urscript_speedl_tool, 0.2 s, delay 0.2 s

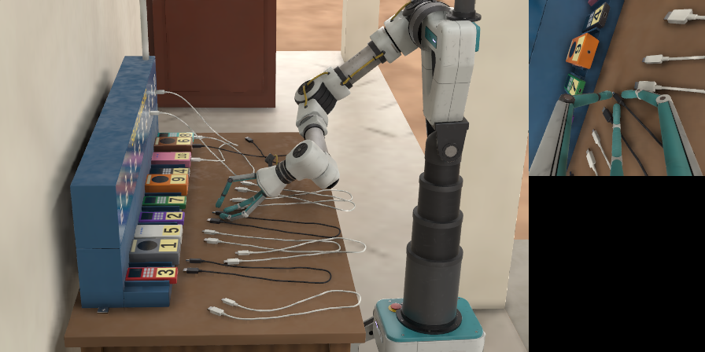R -107 1036 2120, -77 61 20, 59 80 -15, 21, tips 0 -17 199, 15 8 199, -15 8 200. Base. Camera 1052, 0 40 91, 100 0 0

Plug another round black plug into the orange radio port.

speedl(in_tool([0.000, 0.000, 0.000, 0.00, 0.00, 0.00]), a=5)
rq_move(232)
set_thumb([0.000, 0.016, 0.000])
set_index([-0.013, -0.006, 0.004])
set_middle([0.018, -0.012, -0.003])
set_base([0.000, 0.000, 0.00])
